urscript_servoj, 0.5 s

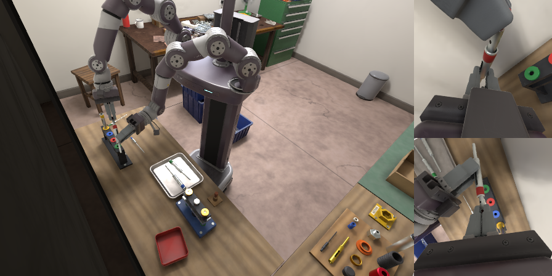R joints 8 33 20 96 30 28 85, 495 -195 1003, 14 23 -96, 87 -50 1, 6. L joints -50 61 38 67 52 -70 -82, 533 -111 953, 98 -1 -19, -18 -32 -93, 16. Torso joints 808. Base. Camera 884 521 1625, -62 -36 -70, -57 81 9
servoj([0.1368, 0.5805, 0.3415, 1.6695, 0.5308, 0.4970, 1.4916]) # right
rq_move(239) # right
servoj([-0.8652, 1.0564, 0.6697, 1.1696, 0.9078, -1.2240, -1.4357]) # left
rq_move(212) # left
set_torso([0.808])
set_base([0.000, 0.000, 0.0000])

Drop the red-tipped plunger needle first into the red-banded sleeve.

servoj([0.1105, 0.6019, 0.3375, 1.6514, 0.5325, 0.4905, 1.5159]) # right
rq_move(255) # right
rq_move(255) # left
set_base([0.000, 0.000, 0.0002])
